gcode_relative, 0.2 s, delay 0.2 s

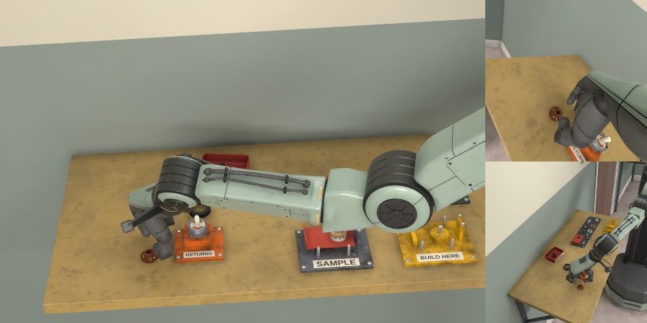R 721 -352 27, 0 1 -100, 34 -94 -1, 19, tips 22 30 128, 23 83 131, 7 52 90, -13 48 80. Camera 703 738 1094, -11 -77 -63, -98 18 -4

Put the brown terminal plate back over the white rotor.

G91 G1 X0.4 Y0.4 Z-0.9 A0.1 B0.1 C-0.1 S27.9
